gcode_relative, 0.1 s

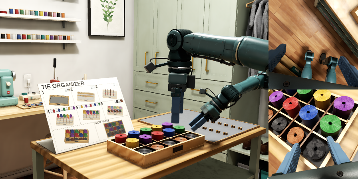R 503 -248 88, 70 13 -70, 19 -98 0, 56. L 533 183 241, 0 0 -100, 0 -100 0, 110. Base. Camera 458 1022 443, 23 -96 -16, -97 -24 2

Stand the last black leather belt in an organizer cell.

T1 G91 G1 X-13.7 Y-12.0 Z12.3
